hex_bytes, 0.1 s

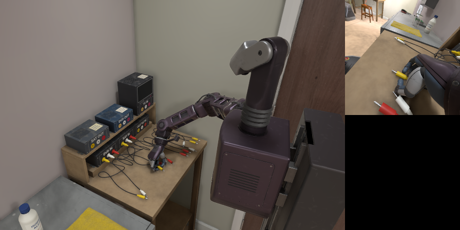R -35 822 871, 24 94 -24, -71 0 -71, 10, tips 14 24 90, 14 55 91, 6 37 62, -8 33 56, -18 32 50. Base. Camera 1619, 1 51 86, 100 -3 0

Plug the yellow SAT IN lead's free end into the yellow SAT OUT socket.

800800800800800800E10800800800800800800800800800800800800800800800800800800
